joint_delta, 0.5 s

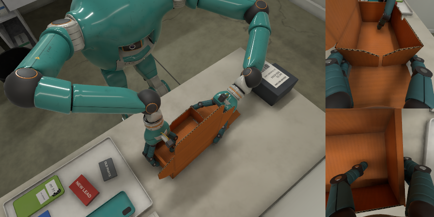R joints 142 63 -112 111 -97 63 -17, 574 -152 24, 36 -6 -93, 9 -99 10, 56, tips 0 -36 145, 12 37 146, -12 37 147. L joints 93 66 -64 97 -48 40 -153, 561 28 29, 5 -88 -48, -100 -5 -1, 126, tips 0 76 145, 12 -77 144, -12 -73 147. Torso joints 296. Base. Camera 820 -270 794, -45 24 -86, 55 84 -5

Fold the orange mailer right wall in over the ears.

R497495497497498502502501t500497500i500499500m500499500 L518533494528490501537500t500505497i500495498m500495497 B500500500
